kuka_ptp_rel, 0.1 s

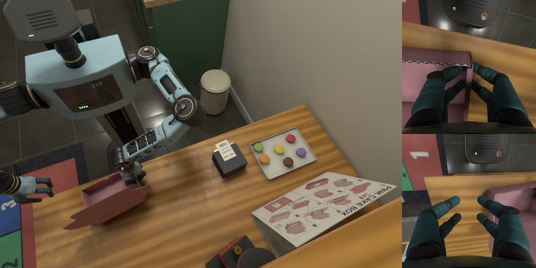R joints 121 89 -121 134 96 -84 -46, 341 -288 941, 0 14 -99, 0 99 14, 29, tips 18 -23 131, 19 23 132, -19 23 131, -19 -23 132. L joints 95 19 -117 111 85 -66 13, 358 29 817, 0 2 -100, -19 98 2, 1, tips 19 8 130, 19 -9 131, -19 -12 130, -19 6 130. Torso joints 673. Base. Camera 731 173 1795, -43 18 -89, 37 93 2

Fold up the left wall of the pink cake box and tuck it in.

R: PTP_REL {A1 0.00, A2 -0.10, A3 0.01, A4 0.00, A5 0.02, A6 0.02, A7 0.08}
R: GRIP(28.8)
L: PTP_REL {A1 -0.02, A2 0.06, A3 -0.04, A4 0.04, A5 -0.05, A6 0.05, A7 -0.01}
L: GRIP(0.0)
SET_base({forward 0.1, left 1.0, turn_left 0.00})
